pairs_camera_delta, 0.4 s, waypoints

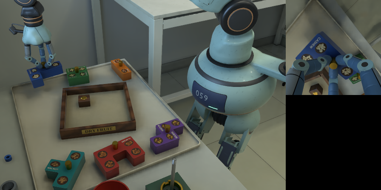R -353 -112 1031, -1 81 59, 72 -41 56, 10, tips 0 -13 146, 12 7 146, -11 7 146. Base. Camera 623, 0 -81 -59

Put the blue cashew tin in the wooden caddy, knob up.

position x=+39 y=-4 z=-55 rotation rx=+0.0 ry=-16.7 rz=-13.3 grip=-10 thumb thumb_x=+0 thumb_y=+12 thumb_z=-6 index index_x=-14 index_y=-8 index_z=-8 middle middle_x=+14 middle_y=-8 middle_z=-9 | base forward=+0 left=+0 turn_left=+0.0
